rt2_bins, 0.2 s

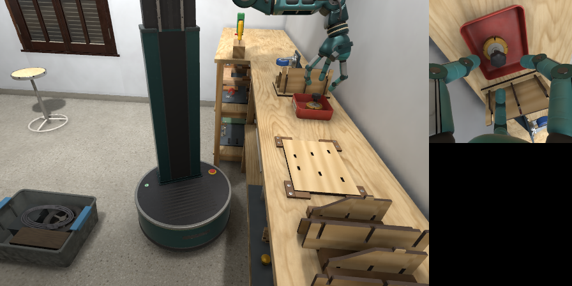R 330 439 936, -14 -5 -99, -94 -31 15, 68, tips 0 -42 152, 36 21 152, -36 21 152. Base. Camera 1006 -196 1244, -78 28 -56, 33 95 3

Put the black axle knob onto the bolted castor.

0 128 128 127 128 128 128 138 128 128 128 128 128 128 128 128 128 128 128 128
